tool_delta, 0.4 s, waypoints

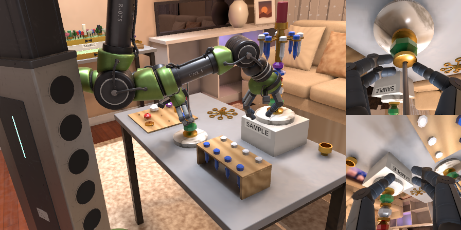R 250 358 828, 4 94 34, -99 0 11, 31, tips 0 -24 146, 12 24 147, -12 24 147. L 39 459 1029, 41 91 1, 10 -5 99, 30, tips 0 24 130, 12 -26 131, -12 -19 128. Base. Camera 538, -3 39 92, 100 7 0

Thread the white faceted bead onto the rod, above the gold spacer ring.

R500500500500500500501t500500500i500500500m500500500 L500500500500500500513t500506500i500496500m500491502 B500500500
